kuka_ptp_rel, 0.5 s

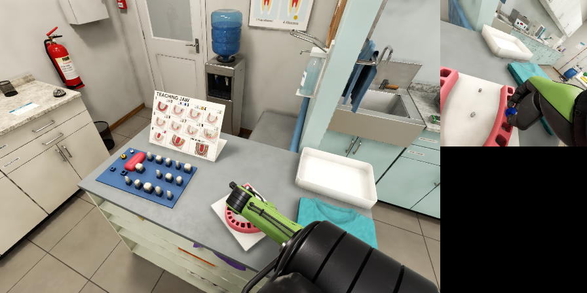R joints -11 32 104 -112 121, 292 -431 60, 1 -1 -100, -50 -87 0, 13, tips 14 33 124, 25 60 126, 6 62 125, -10 42 56. Torso joints 900. Base. Head -42 42. Camera 112 -56 782, 55 -50 -67, -67 -74 0

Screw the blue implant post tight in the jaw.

PTP_REL {A1 -19.77, A2 11.62, A3 10.52, A4 34.95, A5 -27.69}
GRIP(22.7)
SET_thumb({thumb_x 0.6, thumb_y -2.6, thumb_z 0.9})
SET_index({index_x -0.9, index_y 4.5, index_z 0.0})
SET_middle({middle_x 0.0, middle_y 3.9, middle_z 0.0})
SET_ring({ring_x 0.0, ring_y -1.2, ring_z 7.8})
SET_base({forward 0.1, left 0.0, turn_left 0.04})
